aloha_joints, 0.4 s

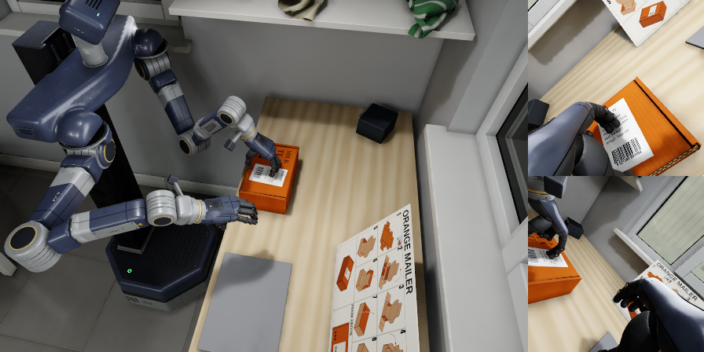R joints 83 87 -82 108 99 -41 -11, 504 -266 977, 29 18 -94, 80 49 34, 72, tips 15 3 125, 21 90 126, 4 90 125, -13 91 122, -27 93 108. L joints -37 47 11 91 -21 -108 15, 508 -6 900, -12 0 -99, -99 3 12, 63, tips 15 -8 124, 24 -87 125, 6 -85 125, -10 -41 66, -22 -39 60. Torso joints 487. Base. Camera 723 -834 1872, -15 63 -76, 97 22 -1
[-0.654, 0.815, 0.183, 1.590, -0.373, -1.881, 0.257, 0.66, 0.015, -0.008, 0.124, 0.024, -0.087, 0.125, 0.006, -0.085, 0.125, -0.010, -0.041, 0.066, -0.022, -0.039, 0.060, 1.453, 1.526, -1.439, 1.877, 1.730, -0.723, -0.194, 0.75, 0.015, 0.003, 0.125, 0.021, 0.090, 0.126, 0.004, 0.090, 0.125, -0.013, 0.091, 0.122, -0.027, 0.093, 0.108, 0.487, 0.000, 0.000, 0.000]

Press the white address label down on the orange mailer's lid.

[-0.704, 0.742, 0.167, 1.729, -0.390, -1.977, 0.280, 0.64, 0.015, -0.008, 0.124, 0.023, -0.084, 0.125, 0.006, -0.085, 0.125, -0.010, -0.041, 0.066, -0.022, -0.039, 0.060, 1.452, 1.526, -1.438, 1.877, 1.730, -0.723, -0.194, 0.75, 0.015, 0.003, 0.125, 0.021, 0.090, 0.126, 0.004, 0.091, 0.125, -0.013, 0.090, 0.122, -0.027, 0.093, 0.108, 0.487, 0.000, 0.000, 0.000]
